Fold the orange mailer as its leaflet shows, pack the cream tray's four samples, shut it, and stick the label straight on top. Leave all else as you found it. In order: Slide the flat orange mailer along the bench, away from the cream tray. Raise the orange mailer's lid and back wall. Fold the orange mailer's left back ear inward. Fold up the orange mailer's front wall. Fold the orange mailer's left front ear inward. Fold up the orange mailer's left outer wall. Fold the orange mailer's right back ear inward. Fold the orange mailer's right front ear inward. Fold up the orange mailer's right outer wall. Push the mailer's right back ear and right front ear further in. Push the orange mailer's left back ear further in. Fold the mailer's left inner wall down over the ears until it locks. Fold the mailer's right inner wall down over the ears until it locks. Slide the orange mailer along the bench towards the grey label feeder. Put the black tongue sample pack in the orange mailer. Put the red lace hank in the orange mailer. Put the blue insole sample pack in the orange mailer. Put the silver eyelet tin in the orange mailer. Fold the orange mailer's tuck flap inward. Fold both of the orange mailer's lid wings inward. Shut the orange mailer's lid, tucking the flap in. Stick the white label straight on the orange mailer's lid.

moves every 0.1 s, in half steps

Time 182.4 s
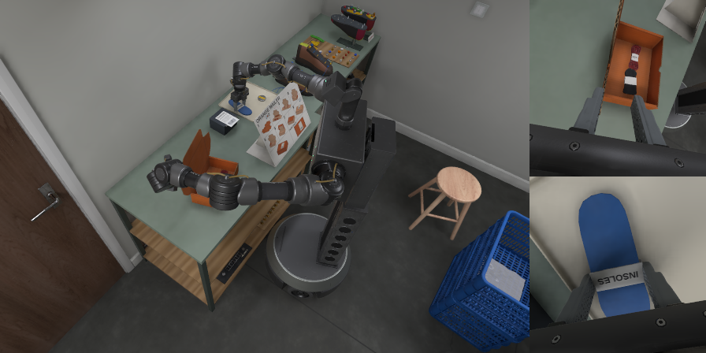C553 R485860650500600500566500575060e536764623 L434801468523576561596491475036e485733407

R502500500500500500496
hold
R500500500500500500496
hold
R500500500500500500496
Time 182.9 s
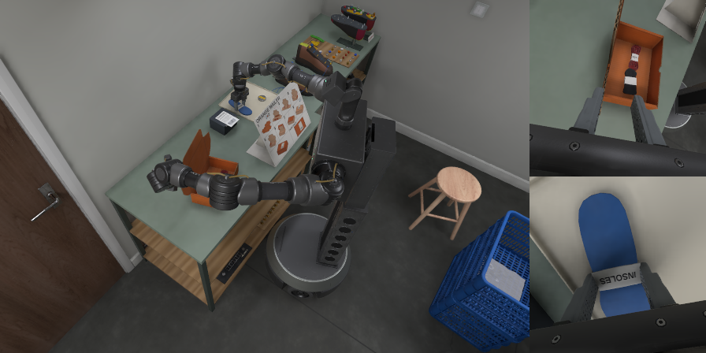C553 R485860650500600500566500575053e536764623 L434801468523576561596491475036e485733407

hold
R500500500500500500497
hold
hold
hold
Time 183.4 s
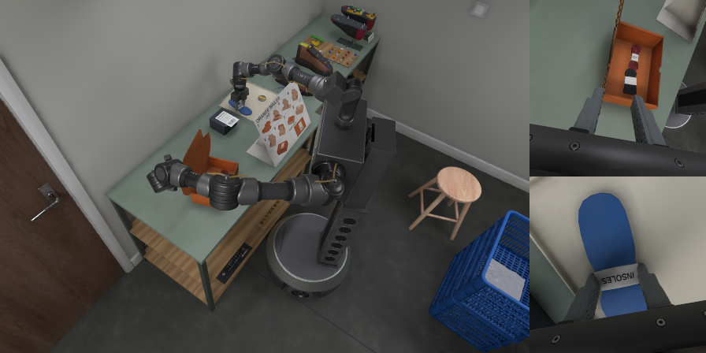C553 R485860650500600500566500575047e536764623 L434801468523576561596491475036e485733407

R500500500500500500496
hold
R500500500500500500496
hold
R500500500500500500496
